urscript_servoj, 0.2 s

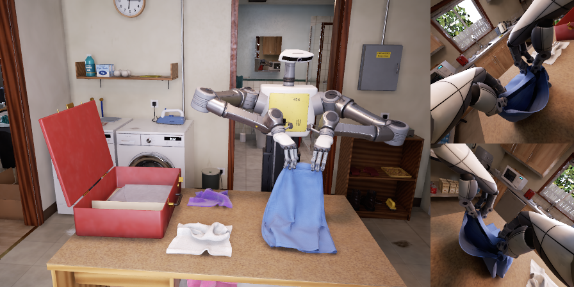R joints 85 54 -94 132 32 -62 94, 576 -28 244, 10 10 -99, 91 39 14, 0, tips 19 52 132, 27 66 137, 7 63 138, -12 53 131. L joints 58 53 -64 135 32 -79 76, 577 84 238, 11 -9 -99, -95 29 -13, 0, tips 19 -53 130, 27 -65 136, 7 -63 136, -11 -57 132. Torso joints 764. Base. Camera 2018 -223 729, -96 -9 -27, -10 99 1
servoj([1.4891, 0.9425, -1.6463, 2.3013, 0.5563, -1.0739, 1.6484]) # right
rq_move(255) # right
set_thumb([0.019, 0.052, 0.132]) # right
set_index([0.027, 0.066, 0.137]) # right
set_middle([0.007, 0.063, 0.138]) # right
set_ring([-0.012, 0.053, 0.131]) # right
servoj([1.0064, 0.9204, -1.1133, 2.3510, 0.5624, -1.3857, 1.3338]) # left
rq_move(255) # left
set_thumb([0.019, -0.053, 0.130]) # left
set_index([0.027, -0.065, 0.136]) # left
set_middle([0.007, -0.063, 0.136]) # left
set_ring([-0.011, -0.057, 0.132]) # left
set_torso([0.764])
set_base([0.000, 0.000, 0.0000])

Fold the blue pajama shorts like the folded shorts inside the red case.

servoj([1.4907, 0.9412, -1.6439, 2.2829, 0.5661, -1.0597, 1.6358]) # right
set_thumb([0.023, 0.085, 0.111]) # right
set_index([0.020, 0.035, 0.123]) # right
set_middle([0.006, 0.045, 0.128]) # right
servoj([1.0123, 0.9151, -1.1103, 2.3277, 0.5706, -1.3735, 1.3218]) # left
set_thumb([0.022, -0.081, 0.114]) # left
set_index([0.021, -0.039, 0.124]) # left
set_middle([0.006, -0.050, 0.129]) # left
set_ring([-0.011, -0.056, 0.132]) # left
set_base([-0.006, 0.000, 0.0009])
